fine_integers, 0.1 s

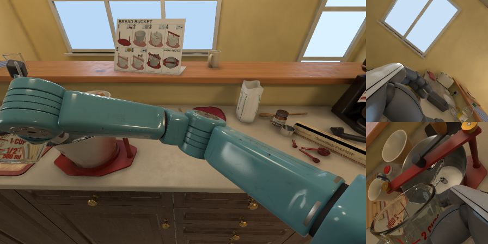R 563 176 229, 44 86 -28, 49 -48 -73, 96, tips 14 -8 124, 20 106 124, 3 98 126. L 509 443 379, 99 0 -15, 0 -100 1, 50, tips 15 -14 124, 24 -79 125, 6 -79 125. Base. Head -27 35. Camera 158 -40 454, 73 -37 -57, -45 -89 0
56294,17621,22940,-19185,-2326,-8151,9589,1389,-848,12392,2016,10639,12391,332,9845,12624,50897,44331,37934,23731,37,20471,4963,1532,-1449,12427,2359,-7907,12508,635,-7918,12512,0,0,0,-4680,6029

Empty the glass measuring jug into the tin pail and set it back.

56322,17433,23246,-18891,-1623,-7501,8106,1923,3526,12571,1944,7762,12949,448,8084,12559,50823,44323,37982,23724,39,20481,4992,1545,-1469,12426,2357,-7926,12509,632,-7923,12507,7,18,-2,-4655,6039
